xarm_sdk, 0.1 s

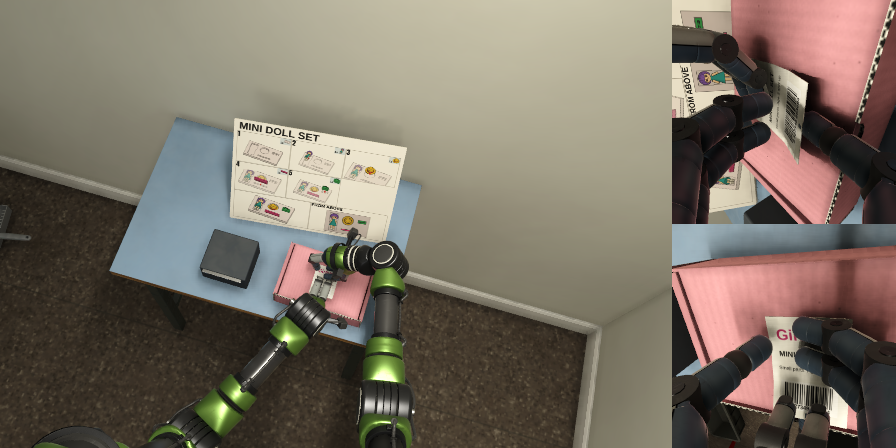R 670 17 885, 1 34 -94, -3 -94 -34, 14, tips 0 -17 145, 12 14 146, -12 14 146. L 611 7 889, 74 -4 -67, -67 3 -75, 18, tips 0 19 145, 12 -16 146, -12 -16 147. Base. Camera 133 -53 2477, 38 4 -92, 26 -96 6
right.set_servo_cartesian([669.8, 17.2, 884.9, -160.1, -0.2, -1.7])
right.set_gripper_position(93)
right.move_thumb(0.0, -16.6, 145.2)
right.move_index(11.5, 14.2, 146.4)
right.move_middle(-11.5, 14.3, 146.4)
left.set_servo_cartesian([610.9, 7.4, 888.8, -131.8, 0.0, -92.8])
left.set_gripper_position(118)
left.move_thumb(0.0, 18.6, 145.0)
left.move_index(11.5, -16.0, 146.1)
left.move_middle(-11.5, -16.1, 147.0)
base.move(0.0, 0.0, 0.0)

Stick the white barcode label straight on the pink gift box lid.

right.set_servo_cartesian([668.4, 16.3, 877.3, -160.1, -0.1, -1.7])
right.set_gripper_position(179)
right.move_thumb(0.0, -16.9, 145.3)
right.move_index(11.5, 27.1, 150.3)
right.move_middle(-11.5, 26.3, 149.8)
left.set_servo_cartesian([605.0, 7.7, 888.9, -132.1, 0.1, -92.8])
left.set_gripper_position(126)
left.move_thumb(0.0, 20.3, 145.5)
left.move_index(11.5, -16.1, 146.1)
left.move_middle(-11.5, -16.2, 146.9)
base.move(0.2, 0.2, 0.0)
